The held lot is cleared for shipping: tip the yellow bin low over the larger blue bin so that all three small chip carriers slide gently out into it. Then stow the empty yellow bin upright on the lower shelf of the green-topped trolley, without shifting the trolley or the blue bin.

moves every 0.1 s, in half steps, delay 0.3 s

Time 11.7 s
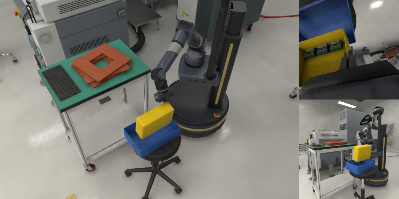C548 R528799501527589462583499556004e554715590

hold
R500504500
R502516499494500499500
R502532499489500496500
R500544497487502493500
R500554497485502491500
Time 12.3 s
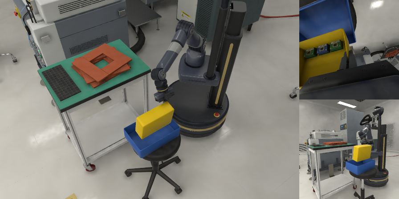C548 R528800501527589462583500556004e554716590

R500562497483500491500
R499556498480500491500
R498548501481500489500
R497534502483500491500
R498520504487500493500
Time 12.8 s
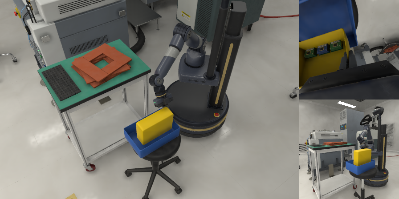C548 R528815500534580451583500556004e548722587

R498512507488502494500
R497506505489502496500
R498502504492500496500
R498498504492498496500
R497496505492500496500
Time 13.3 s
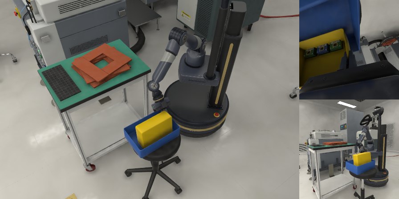C548 R528822501540570441583500556004e543726587

R497496505492500496500
R498498507493500498500
R498498507493500498500
R498496504493500498500
R498496504490500497500
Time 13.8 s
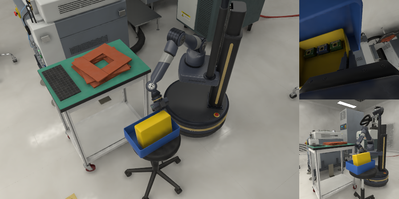C548 R527823501543565438583499556004e541727587

R497496505490500497500
R497498505493500498500
R497498505493500498500
R498498507493500498500
R498498507495500497500
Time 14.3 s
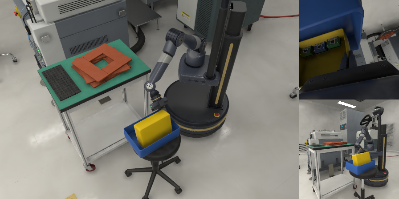C548 R526823503545560434583500556004e539728588

R498498507495500497500
R497498505493500498500
R497498505492500496500
R497498505492500496500
R497498505493500498500
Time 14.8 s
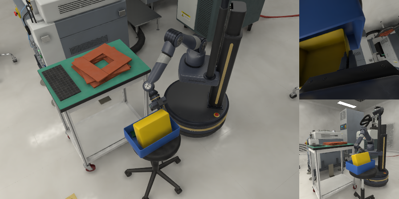C548 R525823504547555431583500556004e537729589

R499498506493500498500
R499498506492500496500
R498492507493500495500
R497484505493500495500
R497472505492500496500
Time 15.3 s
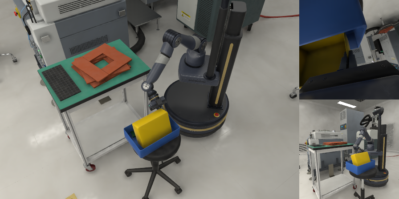C548 R525823505549549428583500556004e535731589

R499464506493500498500
R499454506
R500446503497500500500
R500436503500500503500
R501434502508500507500
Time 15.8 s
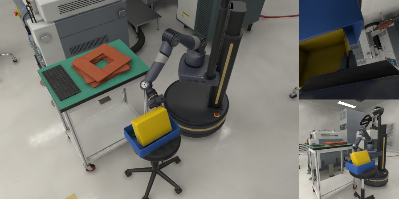C548 R524817506550543425583500556004e535728592

R501434502514500512500
R502436499518500516500
R503442500521498517500
R501454502521498517500
R500468503520500515500
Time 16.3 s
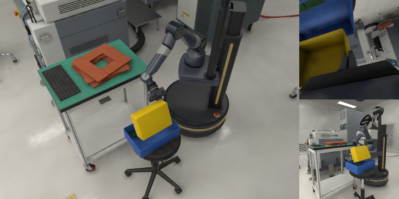C548 R523801507548552429583499556004e543717597

R497476502517502515500
R497484502513500513500
R500488503510500510500
R501494502505500506500
hold
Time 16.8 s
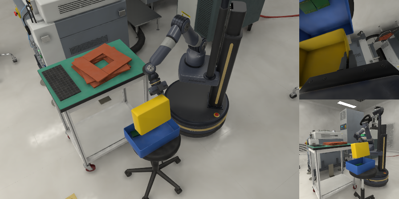C548 R523791507540571441583500556004e549711599

hold
R501498502500500500500
hold
hold
R503498510497498505500
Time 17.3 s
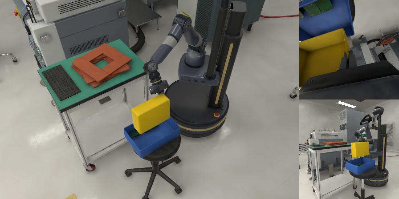C548 R523791507537575445583500556004e550711599

R505500519494496512500
R505502529495494519500
R509504537496492524500
R511504545495490529500
R512506554493488536500
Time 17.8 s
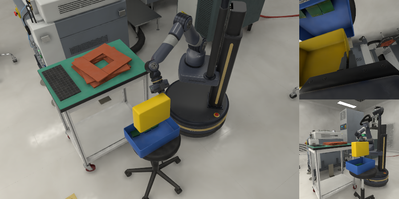C548 R524791510533576444581508558004e553708602

R513510564495486542500
R515512573497484548500
R515512580500482551500
R515514586503482552500
R513518587504482550500
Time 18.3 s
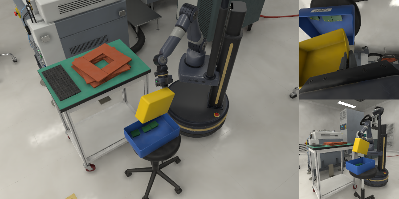C548 R527794526512582444566536566004e563698614

R511520588509480549500
R511524594513480548500
R510528599515478547500
R506530600515476544500
R500532602518476542500
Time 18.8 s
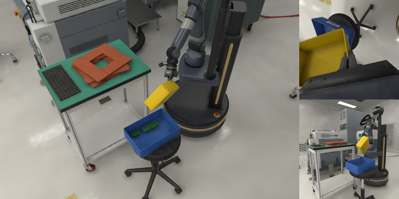C548 R531800549482584448529555578004e576691629

R496536603519476536500
R491538604519476531500
R483538603521478527500
R476538601522478524500
R469538602521480519500
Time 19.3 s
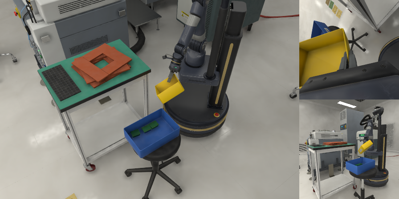C548 R531809577463582455490544589004e581689638

R462536600518482516500
R455534600517484515500
R451532598514488514500
R449532597511492514500
R446530596508492514500
